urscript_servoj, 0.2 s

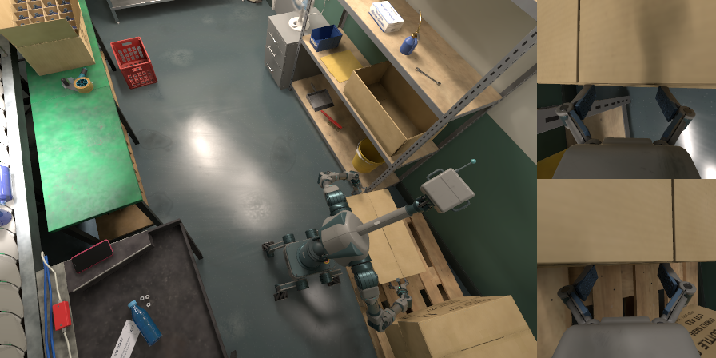R joints 46 46 -32 77 -89 44 -110, 593 -306 317, 40 56 -72, 88 -1 48, 96. L joints 46 45 -23 66 -84 55 -123, 594 377 317, 38 -57 -73, -88 1 -47, 96. Torso joints 17. Base. Camera -552 -218 2307, 19 40 -89, 96 -25 10
servoj([0.7998, 0.8071, -0.5659, 1.3466, -1.5467, 0.7709, -1.9190]) # right
rq_move(0) # right
servoj([0.8028, 0.7914, -0.4024, 1.1573, -1.4619, 0.9566, -2.1529]) # left
rq_move(0) # left
set_torso([0.017])
set_base([0.000, 0.000, 0.0000])

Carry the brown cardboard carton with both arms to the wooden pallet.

servoj([0.8101, 0.7789, -0.5796, 1.3281, -1.5530, 0.7694, -1.9329]) # right
rq_move(16) # right
servoj([0.8164, 0.7641, -0.4167, 1.1368, -1.4683, 0.9539, -2.1714]) # left
rq_move(16) # left
set_torso([0.015])
